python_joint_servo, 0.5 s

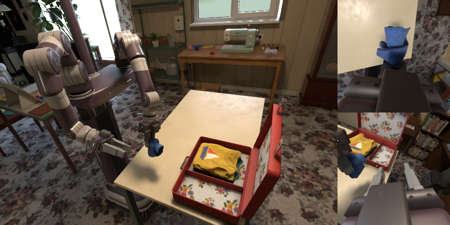R joints 53 26 61 98 -61 -71 -33, 410 -348 267, 92 15 -37, 31 -85 43, 50. L joints -42 62 15 66 25 32 5, 417 -197 174, -6 -25 -97, -26 -93 26, 13. Torso joints 844. Base. Camera 854 -727 770, -42 73 -54, 89 44 -11
right.servo_j([0.925, 0.450, 1.073, 1.707, -1.060, -1.236, -0.568])
right.gripper.move(0.050)
left.servo_j([-0.727, 1.083, 0.254, 1.156, 0.439, 0.567, 0.089])
left.gripper.move(0.013)
torso.move(0.844)
base.move(0.000, 0.000, 0.000)

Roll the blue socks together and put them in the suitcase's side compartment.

right.servo_j([0.943, 0.412, 0.989, 1.791, -0.984, -1.180, -0.243])
left.servo_j([-0.774, 1.115, 0.225, 1.133, 0.404, 0.535, 0.343])
left.gripper.move(0.011)
